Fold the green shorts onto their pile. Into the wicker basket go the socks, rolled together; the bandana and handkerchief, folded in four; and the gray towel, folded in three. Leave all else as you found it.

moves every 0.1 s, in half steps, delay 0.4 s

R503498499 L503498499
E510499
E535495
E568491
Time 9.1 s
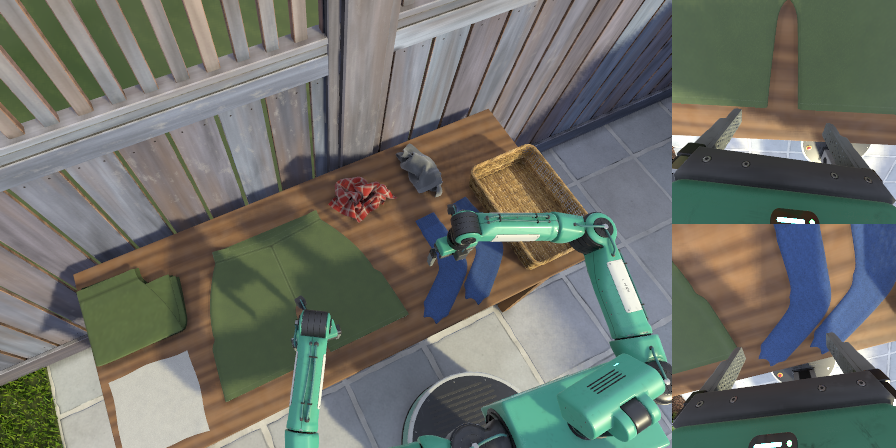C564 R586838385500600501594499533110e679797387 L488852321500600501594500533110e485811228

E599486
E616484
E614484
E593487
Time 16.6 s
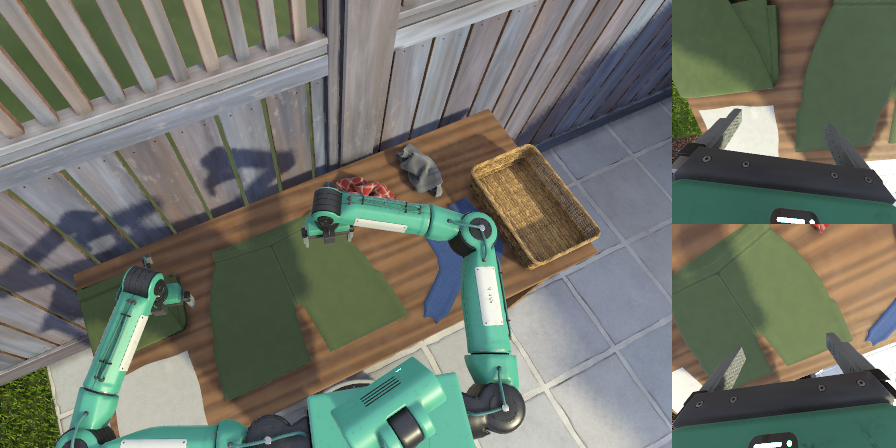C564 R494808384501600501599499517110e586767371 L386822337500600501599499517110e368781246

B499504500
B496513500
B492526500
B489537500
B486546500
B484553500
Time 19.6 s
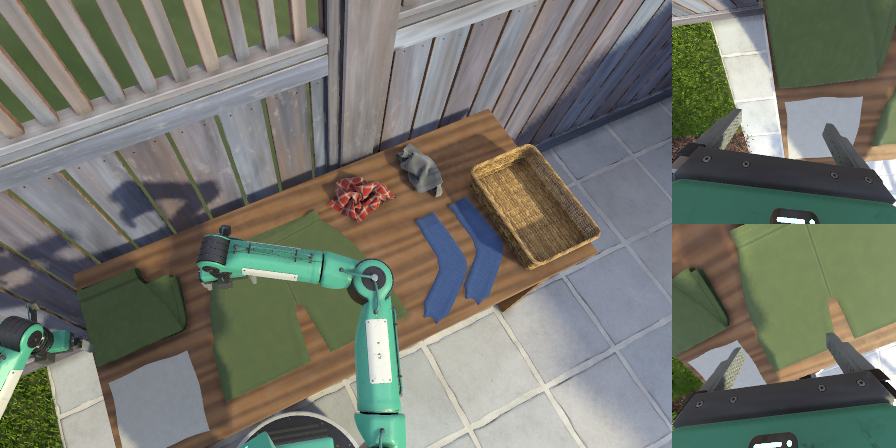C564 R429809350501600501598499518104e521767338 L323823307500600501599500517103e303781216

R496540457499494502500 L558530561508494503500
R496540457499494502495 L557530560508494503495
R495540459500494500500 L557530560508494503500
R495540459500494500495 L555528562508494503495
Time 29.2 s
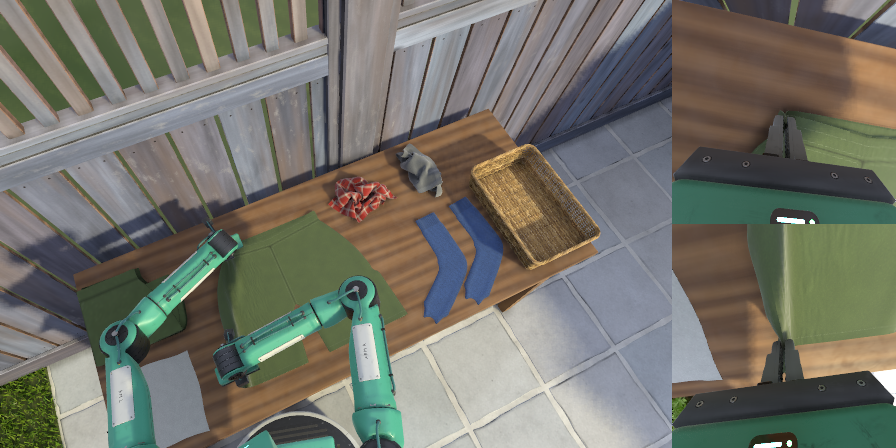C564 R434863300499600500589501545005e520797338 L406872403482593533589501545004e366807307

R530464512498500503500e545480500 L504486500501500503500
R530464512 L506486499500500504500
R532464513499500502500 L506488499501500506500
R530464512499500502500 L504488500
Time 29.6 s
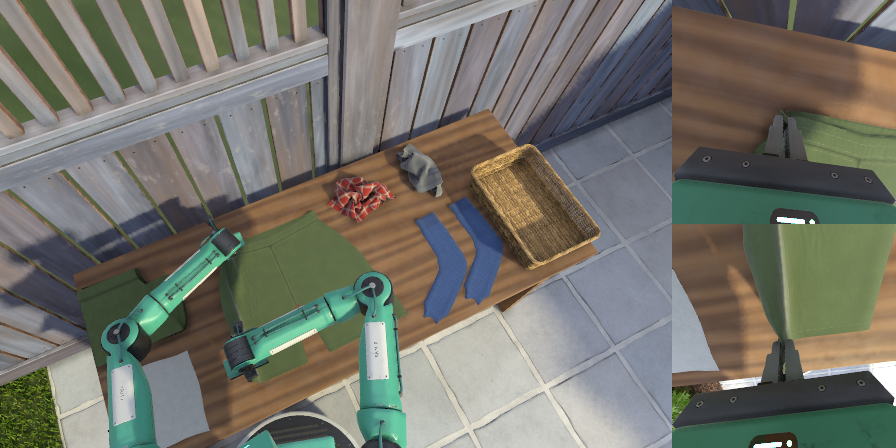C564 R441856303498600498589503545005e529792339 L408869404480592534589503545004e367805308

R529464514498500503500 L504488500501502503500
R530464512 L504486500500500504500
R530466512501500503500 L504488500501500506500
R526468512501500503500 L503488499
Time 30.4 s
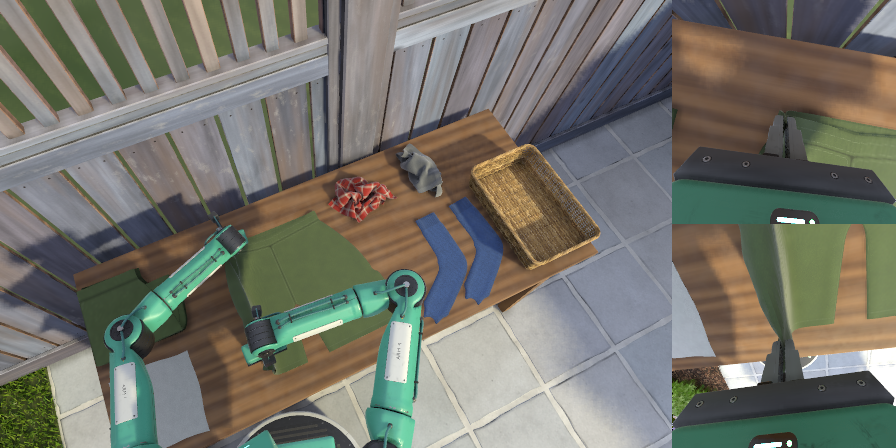C564 R453841309493600496589508544005e547784337 L409865404475590534589508545004e370803310

hold
hold
hold
hold
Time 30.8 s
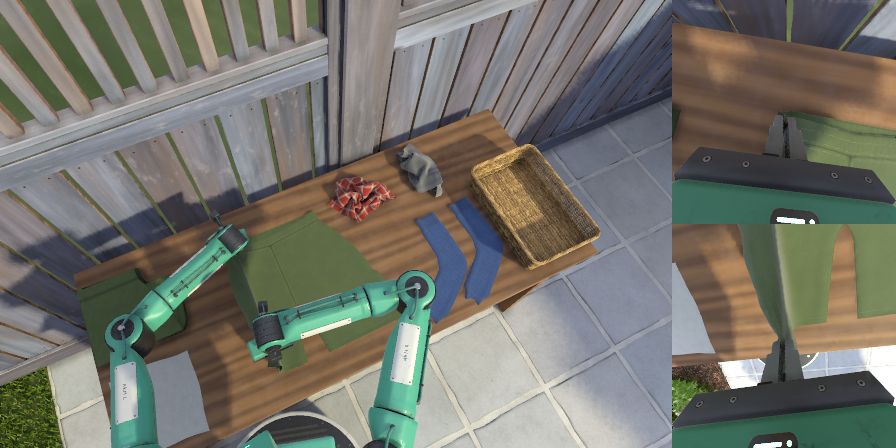C564 R456838310492600496589509544005e550784336 L410864405474590534589509545004e370803310

hold
R498500496 L498500496
hold
hold
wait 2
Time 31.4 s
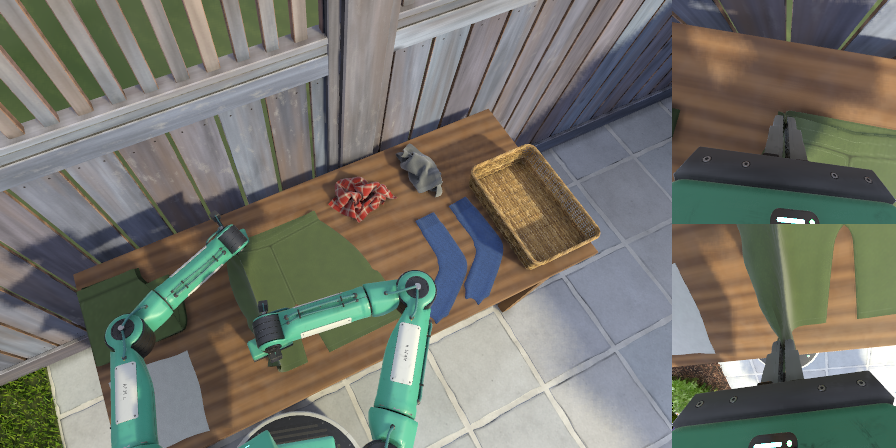C564 R456838310492600496589509544005e550784337 L410864404474590534589509545004e370803310

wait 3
B500499500
B502493500
B506481500
L504498500 B510468500
B514456500
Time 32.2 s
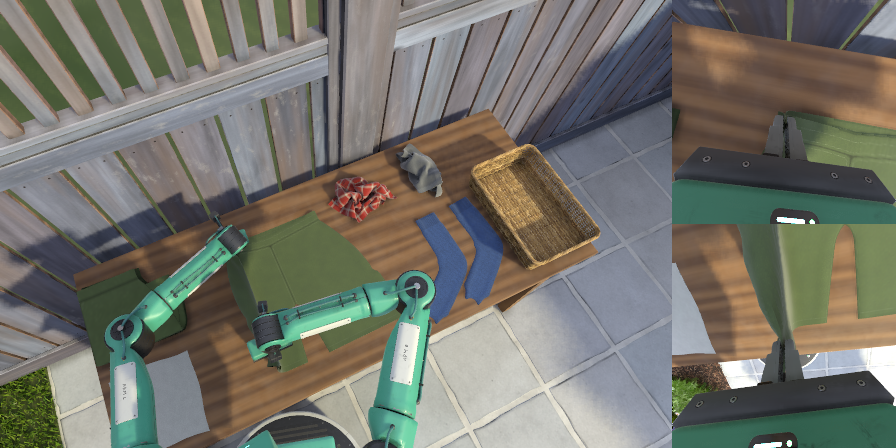C564 R455839310492600496589509544005e550784337 L410864404474590534589509545004e370803310

B516448500
B518442500
B519439500
B519439500
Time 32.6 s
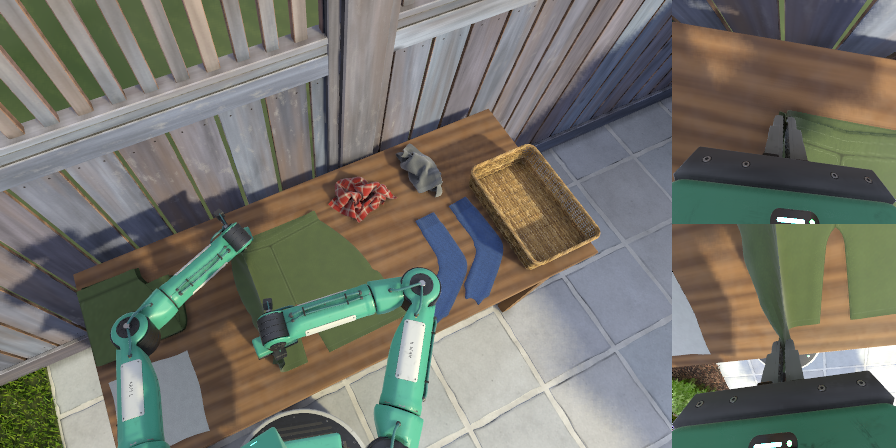C564 R461838313493600496589508544005e556784340 L415864407474590534589508545004e377803313

B518443500
B516447500
B514455500
B510466500
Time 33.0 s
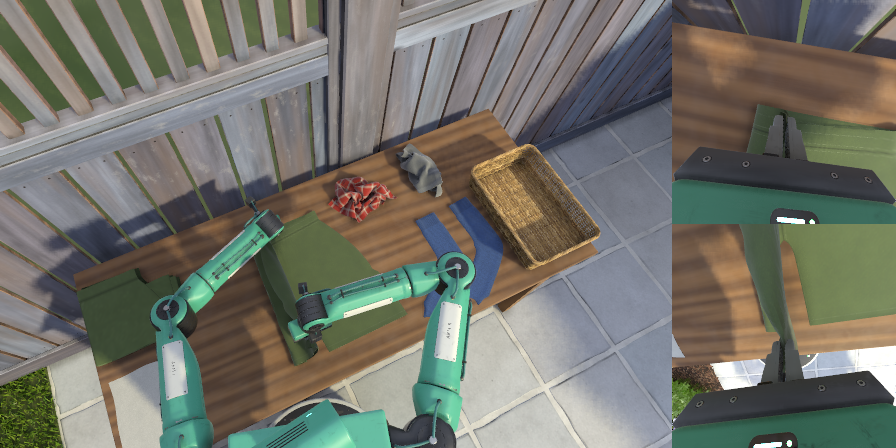C564 R487839327492600496589509544005e585784354 L441864421474590534589509545004e405803328

B507479499
B503491500
hold
L495498497
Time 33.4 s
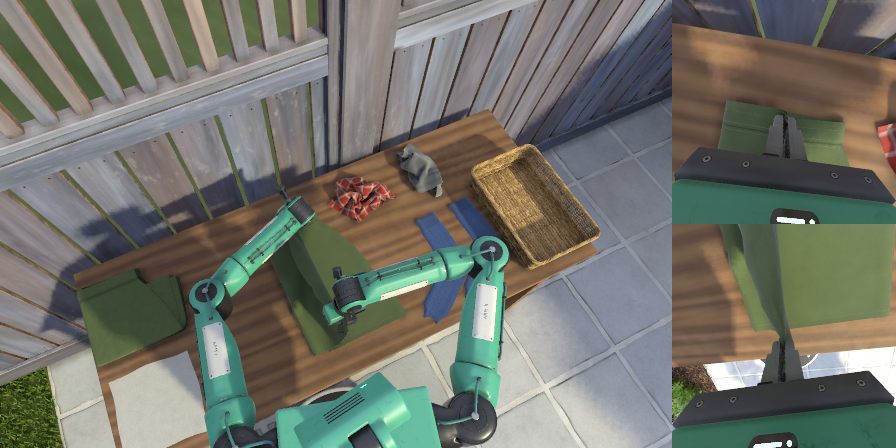C564 R508839337492600496589509544005e603784363 L462864431473590534589509545004e423803337

hold
hold
hold
hold
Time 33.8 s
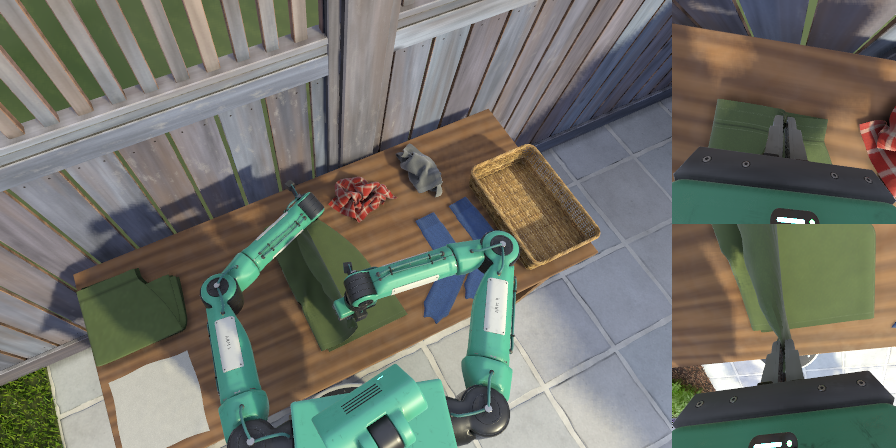C564 R510839338492600496589509544005e604784365 L465864433474590534589509545004e425803338

hold
hold
hold
hold
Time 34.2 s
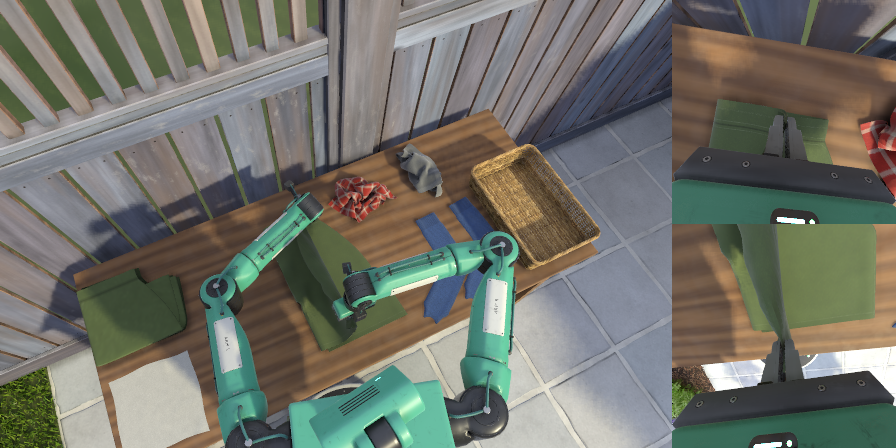C564 R511839338492600496589509544005e605784365 L465864433474590534589509545004e425803338

R504504500499500502500 L501500498
R511510502497500505500 L503502499501500503500
R520520506495500511500 L504504500498500506500
R528528511495500516500 L506504499499500509500
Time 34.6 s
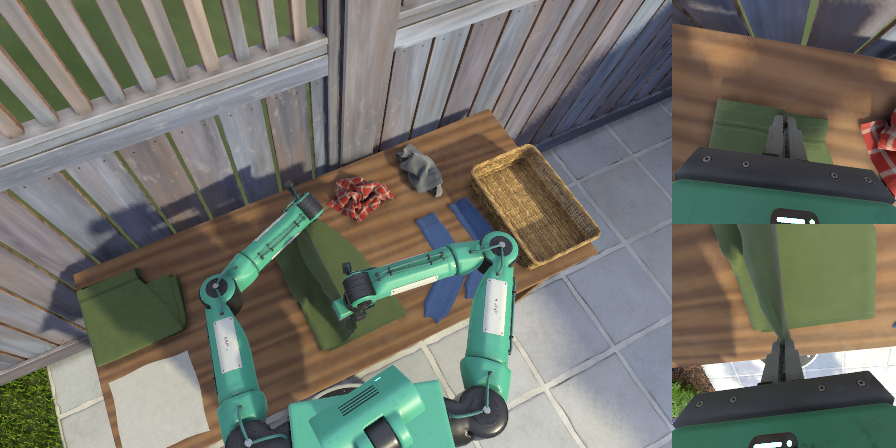C564 R510839338492600496589509544005e605784365 L465864432474590534589509545004e425803338

R533532512492500516500 L506506499499502509500
R532532513491500518500 L507508500499502509500
R531534515491500518500 L506510502499500509500
R534536514493500519500 L504508500499500509500
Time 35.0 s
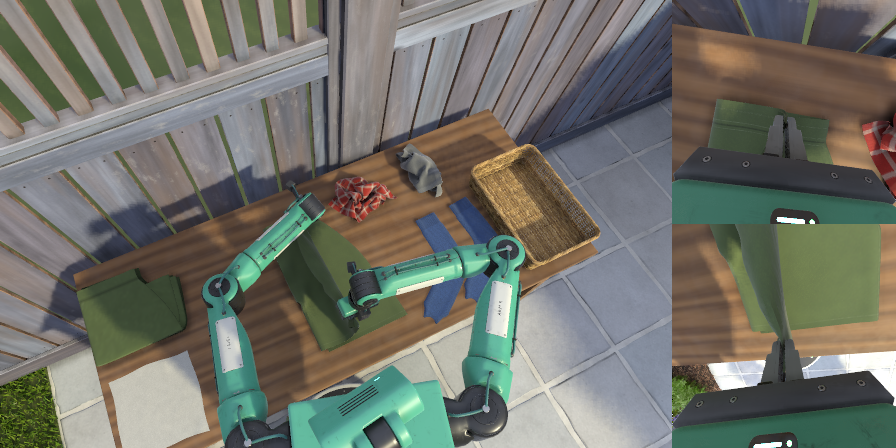C564 R514843340485599493588516544005e614789362 L465866433471590533588512545004e428803339

R534534514493500519500 L504508500499502509500
R534534514491502518500 L504508500499502509500
R531534515491502518500 L506508502499500509500
R532534513491500518500 L506508502499500509500
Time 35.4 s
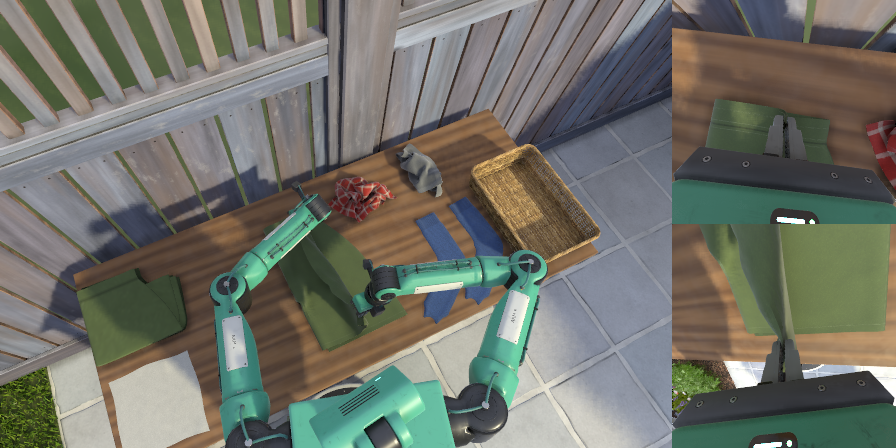C564 R521851344473595486585531543005e630796354 L467868433465588533588518544004e432804340

R534534514494500517500 L504510500499500509500
R532534516494500517500 L504510500499502509500
R531534515491500518500 L504508500497502508500
R532532516491500518500 L504508500497500508500
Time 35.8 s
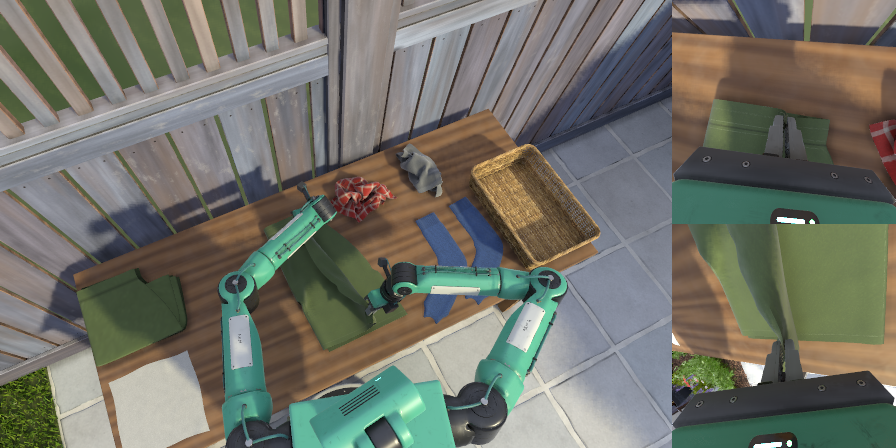C564 R529858347460590480580545540005e643802344 L468870434460586532587524544004e437805341

R532532516491500518500 L506508499499500509500
R534532514491502518500e525510468 L506510499499500509500
R530532512492502516500 L504508500499502509500
R528530511493500515500 L502506501499502509500
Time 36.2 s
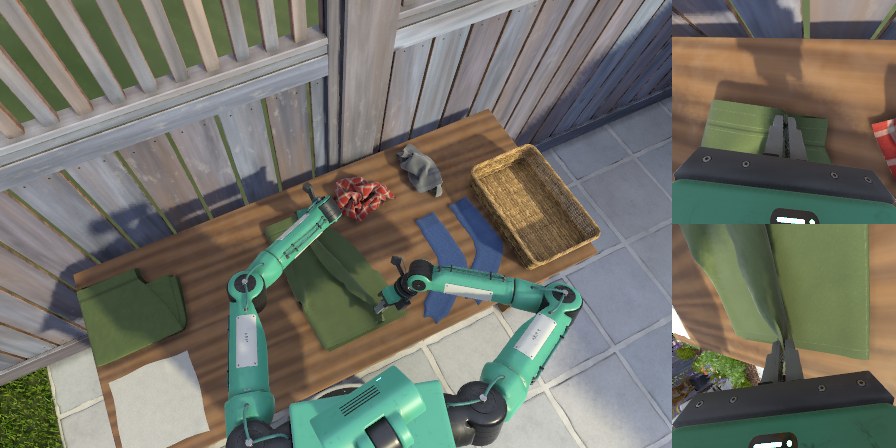C564 R536866351449582474573557537005e651806335 L469872435455584531585530543004e443806342

R522522510495500511500 L503504499
R515512507497500508500 L501504498500500504500
R506504502
hold
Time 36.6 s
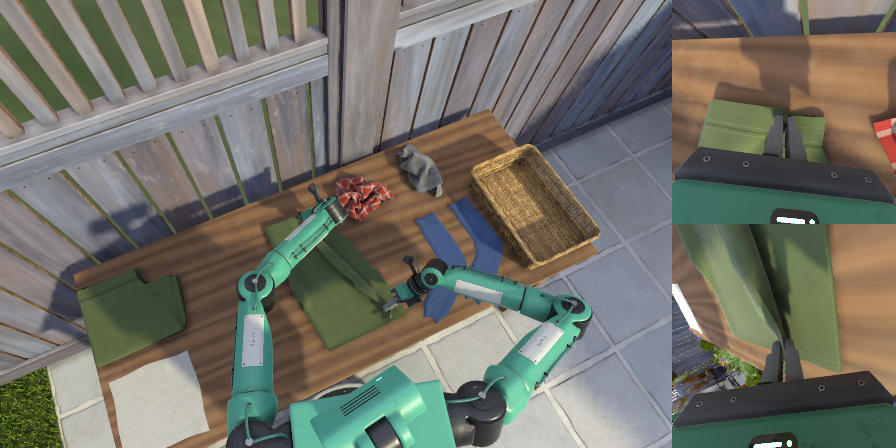C564 R543873354439573470566568533005e656808328 L471874435450581531584536542004e448807342

L497498498
hold
R499498497500500500510 L497498498500500500510
R498494496498500499506 L495496497500500500506
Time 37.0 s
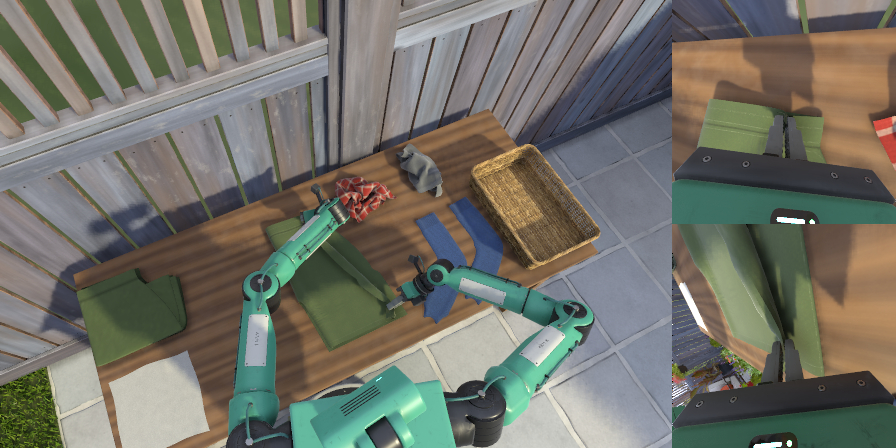C564 R545875355437571469563571532005e657809326 L471875435448580530583538542004e450807342

R498490496498500499520 L496494495500500500511
R498484499 L498486492
R503478499500500500514 L501480487500500500514
R511472505 L509472487
R519468507500500500503 L512468484501500498503
